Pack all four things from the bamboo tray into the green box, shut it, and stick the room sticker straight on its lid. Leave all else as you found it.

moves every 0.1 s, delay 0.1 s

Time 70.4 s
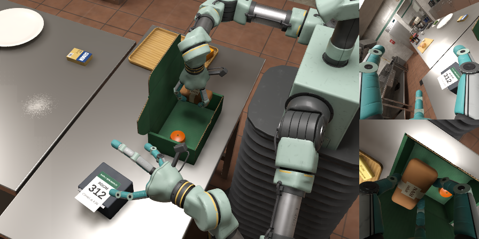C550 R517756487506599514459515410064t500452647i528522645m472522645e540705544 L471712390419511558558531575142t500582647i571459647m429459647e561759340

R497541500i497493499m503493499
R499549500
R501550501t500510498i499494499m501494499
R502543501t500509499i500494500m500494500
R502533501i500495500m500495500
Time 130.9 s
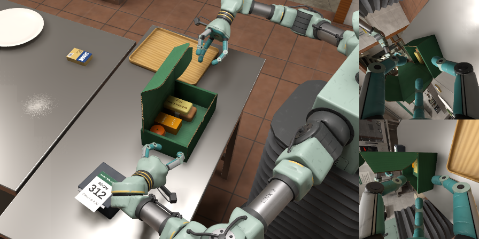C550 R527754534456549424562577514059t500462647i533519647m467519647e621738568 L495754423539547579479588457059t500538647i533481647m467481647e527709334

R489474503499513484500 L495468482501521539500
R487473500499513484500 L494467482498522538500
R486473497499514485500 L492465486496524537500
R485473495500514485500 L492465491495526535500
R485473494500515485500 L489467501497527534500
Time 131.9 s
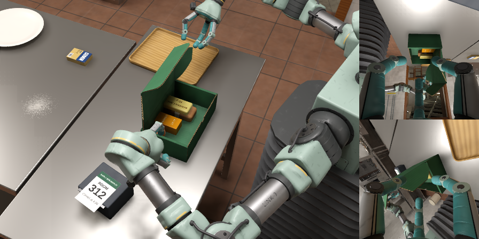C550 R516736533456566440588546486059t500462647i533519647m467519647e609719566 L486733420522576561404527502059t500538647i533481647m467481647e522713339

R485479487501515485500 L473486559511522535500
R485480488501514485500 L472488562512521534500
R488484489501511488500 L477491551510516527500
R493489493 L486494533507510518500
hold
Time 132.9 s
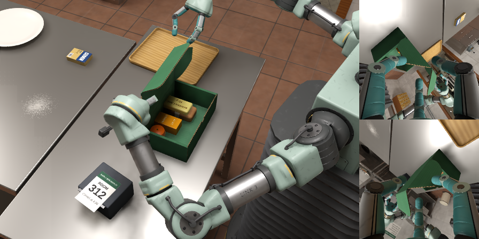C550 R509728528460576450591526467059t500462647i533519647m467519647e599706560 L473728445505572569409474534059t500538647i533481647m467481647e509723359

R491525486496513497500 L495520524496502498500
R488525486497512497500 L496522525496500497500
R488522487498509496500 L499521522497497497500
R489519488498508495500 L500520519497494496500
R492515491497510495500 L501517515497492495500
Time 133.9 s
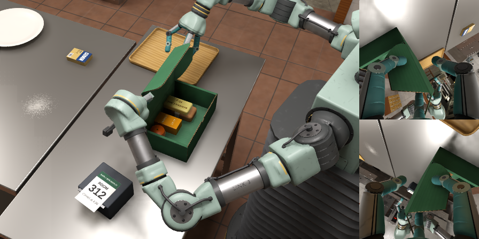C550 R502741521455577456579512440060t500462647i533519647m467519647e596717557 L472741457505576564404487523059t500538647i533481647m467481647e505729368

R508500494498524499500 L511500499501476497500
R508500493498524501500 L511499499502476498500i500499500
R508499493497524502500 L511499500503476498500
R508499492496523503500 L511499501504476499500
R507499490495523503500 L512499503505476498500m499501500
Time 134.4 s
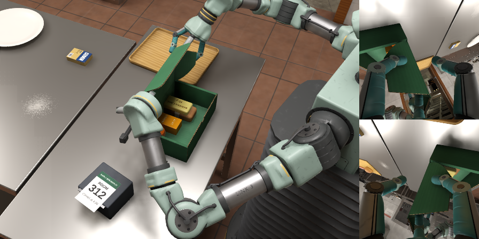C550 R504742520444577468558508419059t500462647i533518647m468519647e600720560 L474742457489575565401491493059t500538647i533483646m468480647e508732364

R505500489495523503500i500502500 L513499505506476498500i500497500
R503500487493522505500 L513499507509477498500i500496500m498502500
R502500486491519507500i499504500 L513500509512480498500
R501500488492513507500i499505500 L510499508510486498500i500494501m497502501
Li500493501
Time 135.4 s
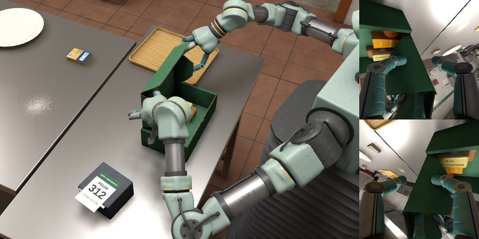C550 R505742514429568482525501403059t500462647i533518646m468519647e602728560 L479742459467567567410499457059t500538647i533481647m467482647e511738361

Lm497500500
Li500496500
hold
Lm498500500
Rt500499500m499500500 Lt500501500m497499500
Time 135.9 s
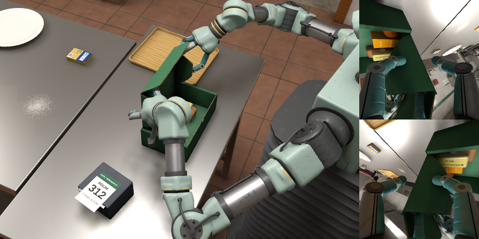C550 R505742514429568482526501403060t500462647i533520647m468519647e602728560 L479742459467567567410499457060t500538647i533480647m467482647e511738361

R503498500498500504500t500491500i509508500m492504500 L502497500504501502500t500509500i508492500m489494500
R504496501496498511500t500482500i519513500m485509500 L503496499510503504500t500517500i518487499m480489499
R506494502494497516500t500476500i528518498m479512500 L503494497515504506500t500524500i527482497m471484498
R507493503493495518500t500480500i528517496m482511500 L503494496518505506500t500520500i527482496m471484496
R506494503493495517500i521513495 L502494496517506505500i521487495m490494499
R504495503492494514500i511507497 L501495496516506503500i513492496m501500500
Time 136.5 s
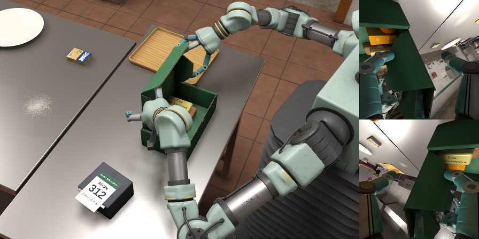C550 R505740514422558477528500404111t500438647i558536646m448530647e607735561 L479740459467557575408500460116t500561647i558464645m440466646e516743357

R503496504491494514500i498498501 L499495496516506502500i504499499m507503502
R502496505489493514500i491492503 L498496496517506501500i492507503
R503497507487494515500i490492503 L498497495520506500500i489509504m503502501
R504498508483496516500i493494502 L497498493522504498500i490507504
R505499510480499514500 L496499492523502494500i494504502
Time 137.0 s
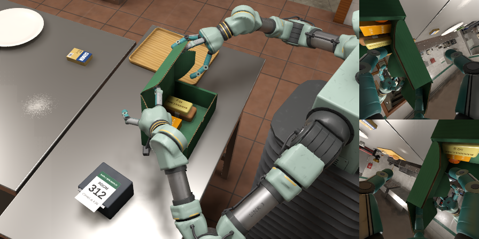C550 R506739515415539464537494407119t500434647i561536646m443533647e614747560 L479739458472538588405505468122t500566647i563463645m442466646e524753354

R504501511478500512500 L494500491523500491500
R502501511478501508500 L494501492520499488500
R501502510480501504500i499500500 L493502493516499487500
R499501509483500501500 L493501496511500488500
R498500507487499498500 L494500498507501489500
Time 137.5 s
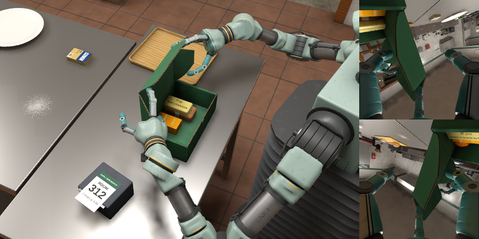C550 R507739519412517456540476411116t500434647i558533647m443533647e620761555 L477738455476515596407524473116t500566647i557467647m443467647e533767357

R497499506491497497500 L494499500503503491500
R496498505494495496500 L495498501500505492500
R496497504497494495500 L495497503498506494500
R495496502500493495500 L495496504496507497500
R495495501502492496500 L496496505496508499500
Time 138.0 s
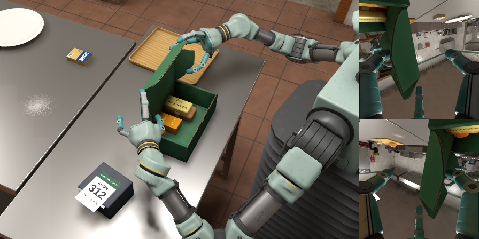C550 R505739521414514451542463417116t500434647i557533647m443533647e619761554 L474739455482513597410537478116t500566647i557467647m443467647e531767359

R495495500503491497500 L496495505496509501500
R495494498505489497500 L499494507494510502500
R494494495509487496500 L501493509491512504500
R494493493512485496500 L502493511489515507500
R494493491514484496500 L503494511488516508500
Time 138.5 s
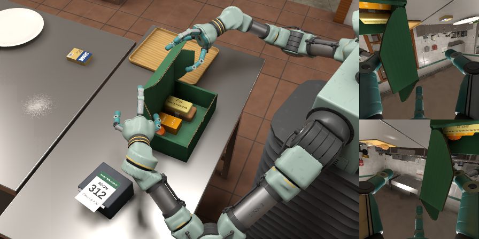C550 R503738521422521442550464421116t500434647i557533646m443533647e614754556 L473738458493520598407535487116t500566647i557467647m443467647e524761361

R496494492511486497500 L503495509490514507500
hold
R500497497 L503497502497505502500
hold
hold
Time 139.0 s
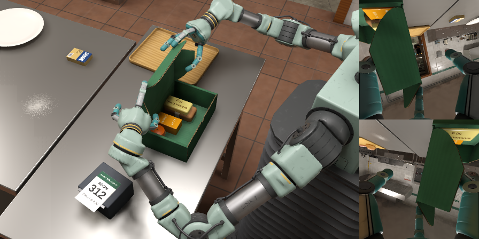C550 R501737518433531433561472426116t500434647i557533646m443533647e606744557 L473737461507531595404527498116t500566647i557467647m443467647e516751363

hold
R502499501 L502499499500499499500
R507500506497504497500 L501500493500496495500
R513502511494507494500 L501502485499493491500
R519503515493506491500 L502502478498494489500
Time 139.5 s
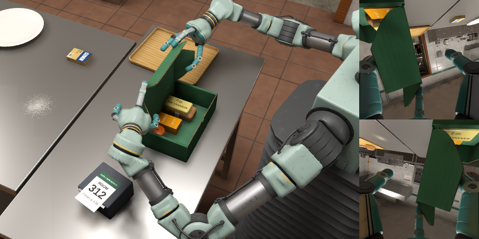C550 R501737518432532434560471425116t500434647i557533647m443533647e606744557 L473737460507531595404529497116t500566647i557467647m443467647e517751363

R522502515494503490500 L503502475496497490500
R523502516497499491500 L503501474495501492500
R521501516499497493500 L501501476494503495500
R516501517501496495500 L498500478495504498500
R511499518502496498500 L494499481497504500500
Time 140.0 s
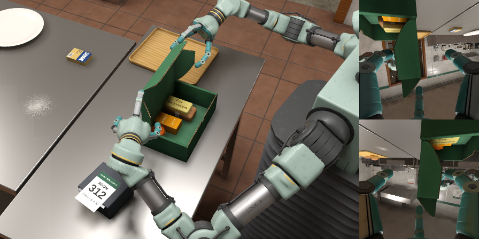C550 R509739525435536433554460426116t500434647i557533646m443533647e613743562 L473738450508536593408540493116t500566647i557467647m443467647e519747355

R504497518503496500500 L490497486498504503500
R498496518504496503500 L486497491500504505500
R492496514504496504500 L485496498501503506500
R488496510504497506500 L485496504502503506500
R486496504503498506500 L488496510503502506500
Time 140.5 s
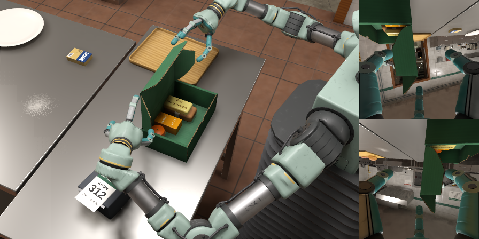C550 R508738531437538432558464427116t500434647i557533646m443533647e612739563 L469738446511537592407536497116t500566647i557467647m443467647e517744356

R486497499501499506500 L492496514503502505500
R489497493499499504500 L499497515503501503500
R493497489 L505498514503501500500
R497499485498499500500 L511499512501500498500
R500499482498499498500 L515499512500500497500
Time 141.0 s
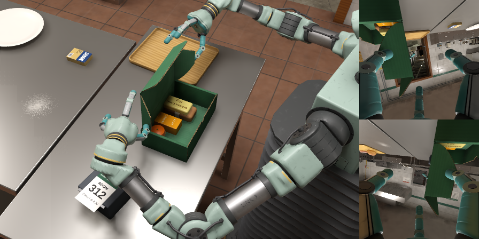C550 R503738529437535431561468428116t500434647i557533646m443533647e608738560 L467737451512534593405532500116t500566647i557467647m443467647e515745360

R501500481498500497500 L516500512499500496500
R501500481497500497500 L516499513499500496500
R499500481497500497500 L514499515500500496500e498508510
R497499481496500498500 L513499516500500496500e498510512
R496499481 L512498517501500497500
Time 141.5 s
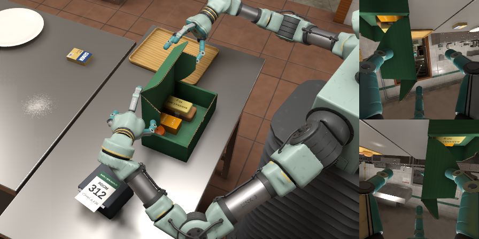C550 R503738523438535429560463429116t500434647i558533646m443533647e606740559 L471738456513534593407536500116t500566647i558468647m443467647e515747362

R495498482497500500500 L511498517502501498500i499499500
R497498487
Ri498501501 L506498508i498498500
hold
R501498498
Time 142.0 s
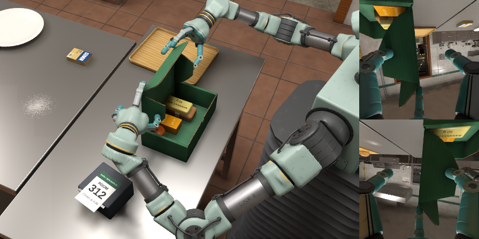C550 R501738517439533428560461430116t500434647i558532647m443533647e604741557 L474738461515532594408538502116t500566647i558468647m443467647e514750365

Ri498502500
Li499498500
Ri498502500
R502499499500499501500
R504499497502496505500i497502500 L506499500502503504500
R508500495504494509500 L510500499504506509500
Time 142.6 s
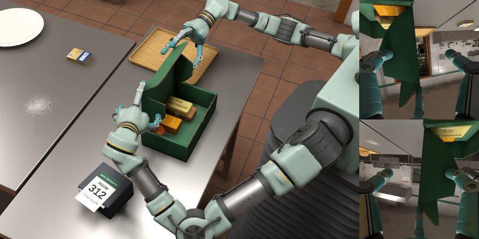C550 R501738517439533428561461431116t500434647i557533647m443533647e604741557 L474738461515532594408538502116t500566647i557467646m443467647e514750365

R512501492505493513500i498501500 L515501497507507513500i499499500
R516501491506493516500 L518502495509507516500
R518502490507494518500 L520502494510505517500
R520504490507495519500i501500500 L520503493510505518500
R520505490508495519500 L520505493509505518500i500501501
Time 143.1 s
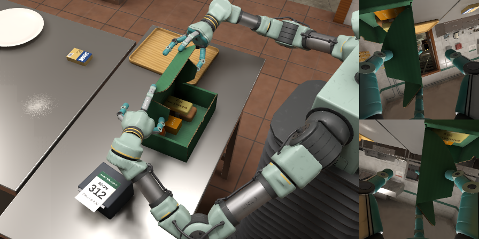C550 R505738514440528425572478434115t500434647i555534647m443533647e606745557 L479739460518526595403521512116t500566647i556466646m443467647e517753363

R520507490508495519500 L520506493508505519500
R519507491509495518500i501499500 L520507493507505519500
R519508491510496518500 L519507493507504519500
R519508492511496518500i501499500 L519508492506504520500i500501500m500499500
R518509492511496517500 L518509493505504519500
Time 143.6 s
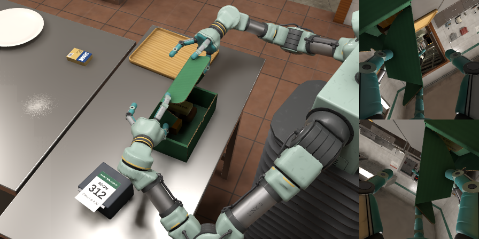C550 R512741511439522424578504438116t500434647i556533647m442532647e613753557 L486741457518521596402496519116t500566647i557466647m442468647e523759359

R514506494509497512500i501500500 L514507494504503515500i500502499
Lm501499500
R504501499
Rm502502500 L502499500i500501500
R501500500500500501500 Lm501498500
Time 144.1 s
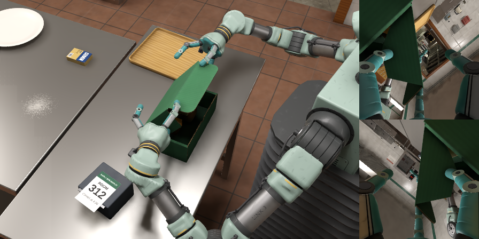C550 R515743509438522424579519441117t500434647i558533647m442533647e617756557 L490744455518520596405480522116t500566647i557467646m442468646e528762356

L502498500500500500500
Li499501501
Lm501499500
R503499499501500500500 L502499500499499500500
R510502499504502497500 L507502495494498501500m501500500
R517505499509504493500m503500500 L512505489489496502500e505489483
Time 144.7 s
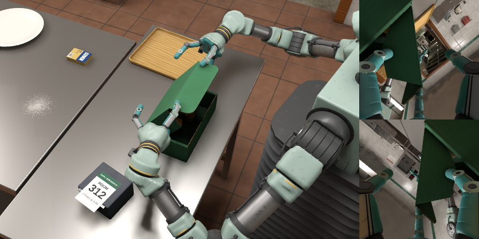C550 R515744509438521424579519441117t500434647i558533647m442534647e618756557 L490743455518520596404480522117t500566647i558468647m443466646e528762356

R524509498512506491500i499500500 L517509485485495503500i498500500
R527512498513506490500 L520512483485494504500
R526515497511505492500 L520514484487495503500i499499500
R524517496508504494500m503500500 L520517486490496503500
R521521495505503496500 L518520489493497502500i501499500m501501501
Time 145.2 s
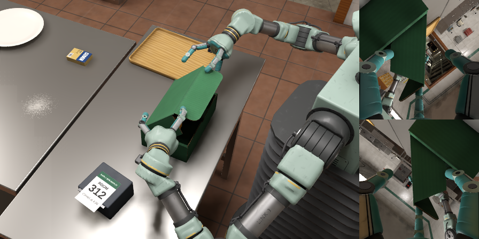C550 R522748509437537432577519439116t500434647i557533646m443533646e624752562 L495748450511535593404480519115t500566647i556468647m443466646e531757348

R519523494503502498500 L517523491
R517525494502501499500 L516524493
R515525495 L515525493499499500500
R514526495500501499500 L513525494m502501500
R512525495 L512525495499499499500
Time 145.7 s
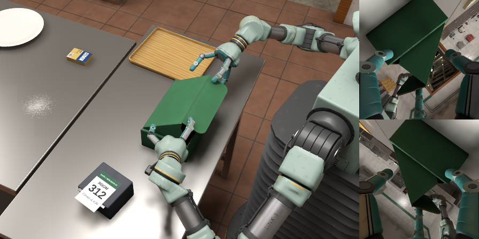C550 R529756506436543436576519437116t500434647i557533646m442533646e630755563 L501756446508541591404480518116t500566647i557467647m442467647e538759343

R510519496 L509519497
R505509498 L505509498m502501500
R499492502m504500501 L499492501
R493478504500500499500 L493477504499499499500
R487467507500500498500 L487466507m502501500
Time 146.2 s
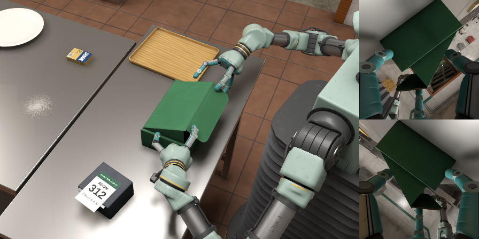C550 R532763505436543436575518437116t500434647i557533646m443534646e634759562 L503763445508541591403481517116t500566647i557467647m443467647e543762342

R484462509 L484462508499499498500
R481461510500500498500m502498501 L481462509498500498500
R479462511500500498500m502497501 L479463510498500498500e465476514
R476464512500500497500 L476464511
R475467512m501497500 L475466512498500499500m499500500
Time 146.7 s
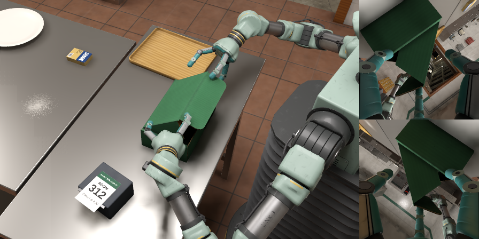C550 R526750508437544436576517437116t500434647i557533646m444534647e626750564 L497750448508543590403483517115t500566647i557467647m444467647e532754344

R481475509500500498500m499499500 L481475509
Rm498500499 L489484505
R497492502
hold
Rm499501500
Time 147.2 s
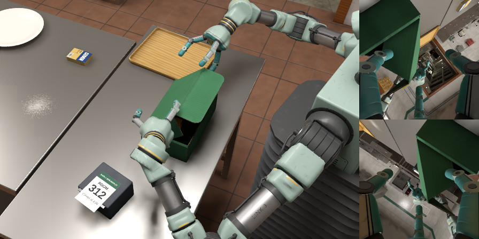C550 R519742512438546436576514437115t500434647i557533646m444532647e618743564 L490742451509545589403485517115t500566647i557467647m443468647e524747349

hold
R501498501t500505499i496498500m504498500 L501498500t500496500i497502500m504502500
R502493506t500512500i489494500m511494500 L498494497t500495500i496502500
R504485509501500500500i489494500 L493488495500500499500i496502500m504502500
R508467504508500501500t500508500i490494500m510494500 L480486500498498496500t500497500i497502500
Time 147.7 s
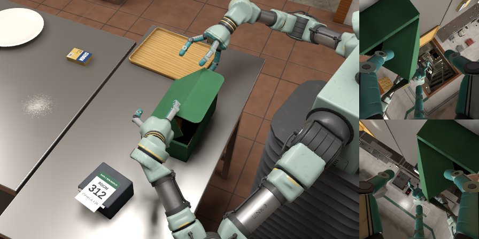C550 R518742512438546436576514437106t500439647i553531646m447531646e618743564 L490742451509544589403485517110t500563647i555468647m446469647e524747349

R513450492517500503500t500504500i495497500m505497500 L467487511495496492500t500502500i499501500m502501500
R515439473526499504500t500504500i497498500m503498500 L457494525491494486500t500495500i490506500m511506500
R516437457531498503500t500497500i495497500m505497500 L451501538489491481500t500499500i499500500m501500500
R513446441534497503500t500510499i480489497m520488497 L454509548486489477500t500493500i492504500m507504500
R510458429535496502500t500502500i501500500m499500500e449416474 L459516556485487476500t500501500i504498500m495497500
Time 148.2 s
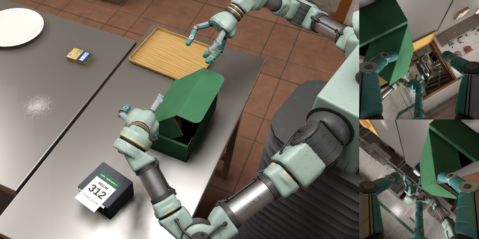C550 R522726508437556446576529442085t500448647i543525646m457525646e614726568 L478739455510549586401498513096t500559647i548472647m453473647e514741358

R506475421535494501500t500502500i505503501m495503501e442421459 L468524561483486475500
R503490417535494499500i510506501m490506501 L477530564483485476500
R499505417534493498500 L487534564483484476500
R496516420534493497500 L495536561483484478500e489501570
R494522432529493496500 L501534552485485481500e494504560
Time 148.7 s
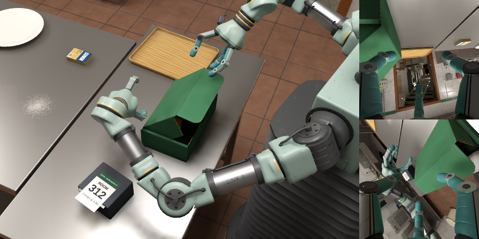C550 R523717480440575472579551466083t500450647i543525647m457525647e593695553 L465749477515562577405530493103t500560647i551471647m449470647e503738385

R495522446524494497500 L505529541488488486500
R497516467515496498500 L506519527492492491500
hold
R501502494
L503499502499499500500
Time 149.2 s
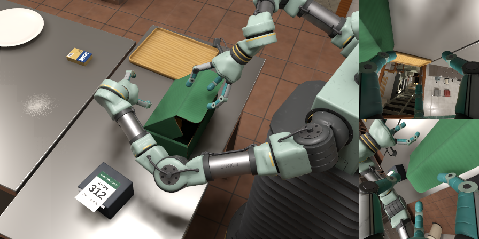C550 R521724461444583492583555488084t500450647i543525647m457525647e580682531 L465760492517570569415545474103t500560647i552470647m448470647e501739402

hold
hold
hold
hold
hold
